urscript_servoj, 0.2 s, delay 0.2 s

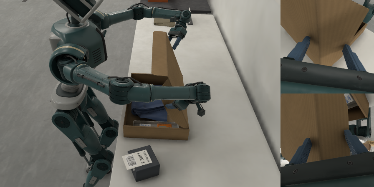R joints 98 40 -107 54 -33 103 -139, 504 -243 1066, -43 62 -66, -53 -76 -37, 76. L joints 91 44 -90 59 138 -104 -131, 496 237 1073, -42 -63 -65, -54 75 -38, 76. Torso joints 425. Base. Camera 409 -1174 1811, -5 79 -61, 100 7 1
servoj([1.7145, 0.7068, -1.8705, 0.9485, -0.5706, 1.7911, -2.4236]) # right
rq_move(78) # right
servoj([1.5897, 0.7603, -1.5776, 1.0282, 2.4158, -1.8167, -2.2944]) # left
rq_move(79) # left
set_torso([0.425])
set_base([0.000, 0.000, 0.0000])

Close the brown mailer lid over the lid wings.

servoj([1.7144, 0.7031, -1.8659, 0.9653, -0.5697, 1.7768, -2.4091]) # right
rq_move(69) # right
servoj([1.5865, 0.7520, -1.5726, 1.0374, 2.4152, -1.8041, -2.2816]) # left
rq_move(70) # left
set_base([0.000, 0.000, 0.0001])
